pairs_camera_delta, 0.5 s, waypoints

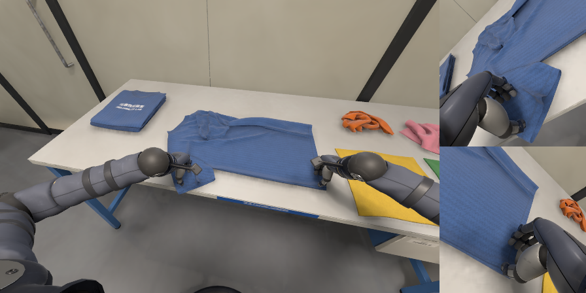R 359 113 639, 0 71 70, 20 -69 70, 34, tips 15 22 124, 21 72 125, 4 72 125, -12 72 121, -28 74 110. L -128 107 645, 0 71 70, -20 69 -70, 45, tips 15 -17 125, 21 -76 126, 4 -77 125, -13 -77 122, -28 -79 109. Base. Head 12 45. Camera 1356, 0 -71 -71

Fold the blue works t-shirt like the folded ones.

R: position x=+0 y=+6 z=+6 rotation rx=+0.1 ry=+0.0 rz=+0.0 grip=-1 thumb thumb_x=+0 thumb_y=+0 thumb_z=+0 index index_x=+0 index_y=-1 index_z=+0 middle middle_x=+0 middle_y=+0 middle_z=+0 ring ring_x=+0 ring_y=+0 ring_z=+0 little little_x=+0 little_y=+0 little_z=+0 | L: position x=+0 y=+6 z=+6 grip=-1 thumb thumb_x=+0 thumb_y=+0 thumb_z=+0 index index_x=+0 index_y=+0 index_z=+0 middle middle_x=+0 middle_y=-1 middle_z=+0 ring ring_x=+0 ring_y=+0 ring_z=+0 little little_x=+0 little_y=-1 little_z=+0 | base forward=+0 left=+0 turn_left=+0.0
